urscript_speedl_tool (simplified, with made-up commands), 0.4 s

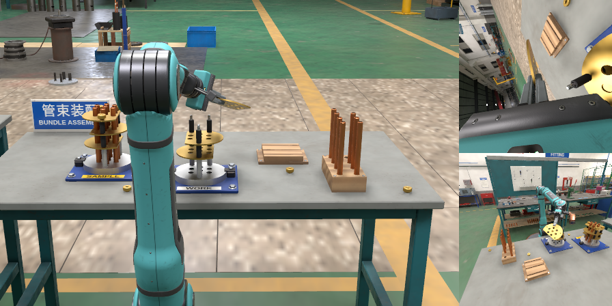R -28 440 1815, 60 45 66, -26 89 -37, 4. Base. Camera 680, 0 32 95, 100 0 0

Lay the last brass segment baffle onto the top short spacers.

speedl(in_tool([-0.013, 0.061, -0.121, 0.55, 0.41, 0.15]), a=5)
rq_move(255)
set_base([0.000, 0.000, 0.000])
